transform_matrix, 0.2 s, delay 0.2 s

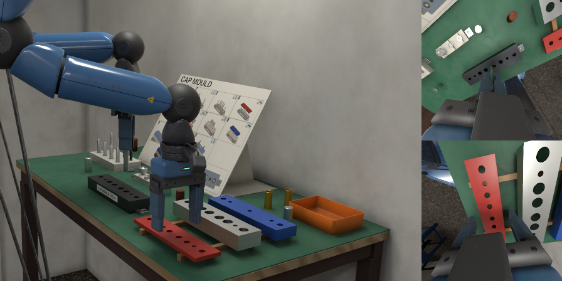R 288 -305 50, 0 0 -100, 100 0 0, 74. L 330 -18 137, 0 1 -100, -67 -74 -1, 11. Base. Camera -248 -1121 415, 59 78 -21, 81 -59 4
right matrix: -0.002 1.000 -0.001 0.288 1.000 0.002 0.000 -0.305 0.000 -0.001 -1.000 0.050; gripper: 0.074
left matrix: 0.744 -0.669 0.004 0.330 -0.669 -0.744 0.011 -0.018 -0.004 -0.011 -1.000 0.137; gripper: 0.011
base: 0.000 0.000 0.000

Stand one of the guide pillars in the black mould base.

right matrix: -0.002 1.000 -0.001 0.288 1.000 0.002 0.000 -0.304 0.000 -0.001 -1.000 0.050
left matrix: 0.744 -0.668 0.002 0.318 -0.668 -0.744 0.003 -0.093 -0.001 -0.003 -1.000 0.114; gripper: 0.000
